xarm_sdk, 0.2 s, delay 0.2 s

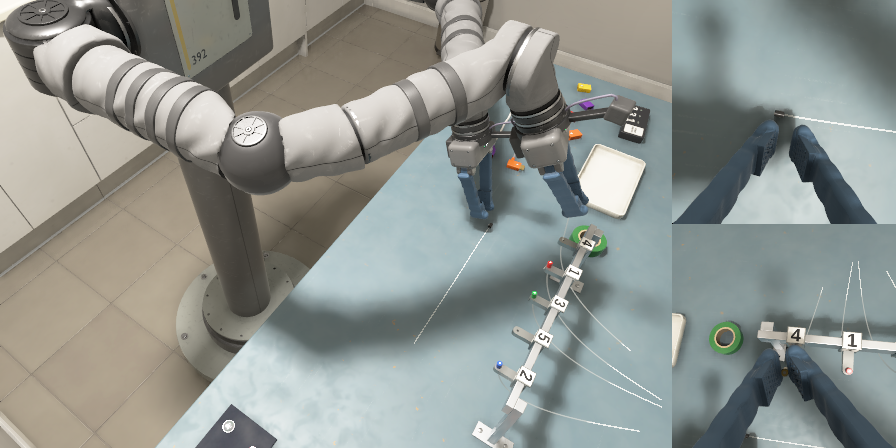R 753 39 208, 55 13 -83, 23 -97 0, 5. L 618 112 43, 38 -8 -92, -4 -100 7, 12. Camera 718 -556 750, -34 53 -78, 84 55 0
right.set_servo_cartesian([753.1, 38.7, 208.2, 179.9, -34.0, 13.1])
right.set_gripper_position(34)
left.set_servo_cartesian([617.7, 112.2, 43.2, 175.9, -22.5, -0.7])
left.set_gripper_position(81)

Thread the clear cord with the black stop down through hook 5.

right.set_servo_cartesian([759.8, 36.4, 167.7, 179.9, -34.0, 13.1])
right.set_gripper_position(0)
left.set_servo_cartesian([647.7, 115.4, 24.8, 175.8, -16.9, -0.7])
